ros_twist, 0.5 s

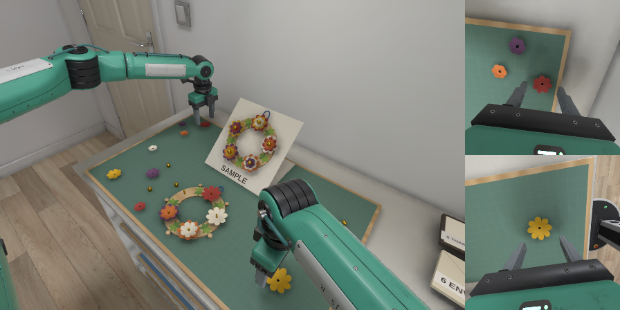R 492 -208 64, 0 1 -100, -99 -13 0, 71. L 776 365 49, -1 1 -100, 100 2 -1, 64. Base. Camera 266 -315 574, 53 54 -65, 72 -70 1

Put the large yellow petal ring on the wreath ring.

right_twist: {linear: {x: 0.008, y: -0.037, z: -0.029}, angular: {x: 0.01, y: 0.00, z: -0.03}}
right_gripper: {position: 0.071}
left_twist: {linear: {x: 0.000, y: -0.001, z: 0.000}, angular: {x: 0.00, y: 0.00, z: 0.00}}
left_gripper: {position: 0.064}
cmd_vel: {linear: {x: 0.000, y: 0.000}, angular: {z: 0.000}}
